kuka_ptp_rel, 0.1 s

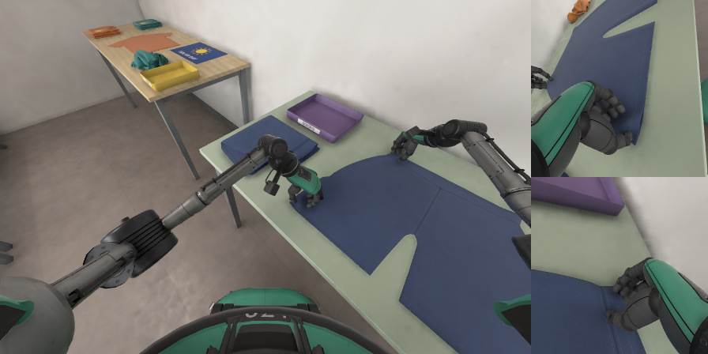R joints 43 50 -25 60 57 -52 -5, 607 -504 817, 0 0 -100, 100 -8 0, 29, tips 15 22 125, 21 66 126, 4 66 125, -12 67 122, -28 70 109. L joints 45 7 -53 87 63 -79 -48, 404 -115 816, -1 0 -100, 21 98 0, 31, tips 15 -24 124, 21 -70 125, 4 -70 125, -12 -67 122, -28 -68 109. Torso joints 254. Base. Head 0 46. Camera 128 0 1299, 61 0 -79, 0 -100 0

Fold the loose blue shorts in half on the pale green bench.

R: PTP_REL {A1 0.05, A2 -0.04, A3 -0.02, A4 -0.07, A5 -0.02, A6 -0.01, A7 -0.02}
R: GRIP(18.0)
R: SET_thumb({thumb_x 0.1, thumb_y 1.0, thumb_z 0.1})
R: SET_index({index_x 0.0, index_y -2.3, index_z 0.0})
R: SET_middle({middle_x 0.0, middle_y -1.7, middle_z 0.0})
R: SET_ring({ring_x 0.0, ring_y -1.7, ring_z 0.0})
R: SET_little({little_x 0.0, little_y -1.7, little_z 0.0})
L: PTP_REL {A1 0.01, A2 -0.01, A3 0.01, A4 -0.05, A5 0.02, A6 0.00, A7 -0.03}
L: GRIP(23.6)
L: SET_thumb({thumb_x 0.1, thumb_y -2.0, thumb_z 0.1})
L: SET_index({index_x 0.0, index_y 1.3, index_z 0.1})
L: SET_middle({middle_x 0.0, middle_y 1.3, middle_z 0.1})
L: SET_ring({ring_x 0.0, ring_y 1.7, ring_z 0.0})
L: SET_little({little_x 0.0, little_y 2.2, little_z 0.0})
